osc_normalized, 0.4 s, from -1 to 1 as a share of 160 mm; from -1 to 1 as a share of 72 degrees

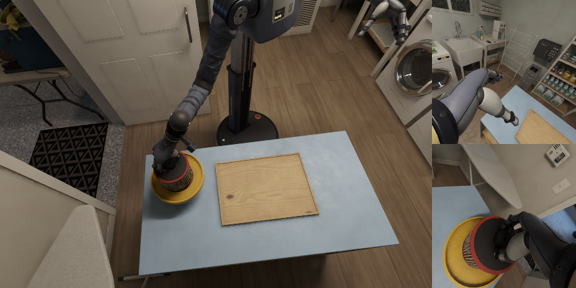R 262 -701 1061, 0 0 -100, -2 -100 0, 55, tips 15 12 124, 24 81 125, 6 81 125, -10 40 66, -21 39 59. L 479 72 1381, 39 -65 -65, -88 -47 -5, 96, tips 15 12 123, 21 -106 124, 4 -106 125, -13 -107 122, -28 -104 102. Base. Camera 702 -729 1863, -43 25 -87, 60 80 -6

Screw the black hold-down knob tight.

[0.000, 0.000, 0.000, 0.000, 0.000, 0.000, 0.35, -0.003, 0.076, -0.001, 0.000, -0.080, 0.000, 0.000, -0.079, 0.000, 0.000, 0.000, 0.000, 0.000, 0.000, 0.000, 0.000, 0.000, 0.000, 0.000, 0.000, 0.000, -1.00, 0.000, 0.000, 0.000, 0.000, 0.000, 0.000, 0.000, 0.000, 0.000, 0.000, 0.000, 0.000, 0.000, 0.000, 0.000, 0.000, 0.000, 0.000]
